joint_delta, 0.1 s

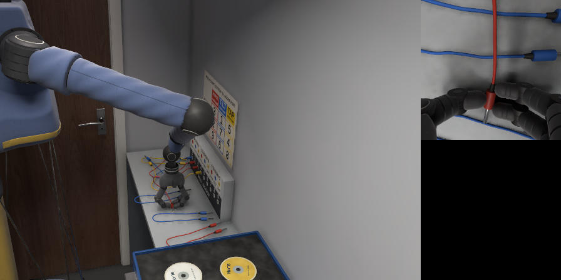R joints 75 38 -119 105 -60 -22 165, 594 -228 4, -1 -7 -100, 99 -17 1, 8, tips 0 -17 158, 15 14 160, -15 13 160. Torso joints 946. Base. Camera -64 -1661 1144, 45 77 -45, 88 -48 6

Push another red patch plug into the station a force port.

R505502501506496502493492t500508495i500495497m500496498 B500500500
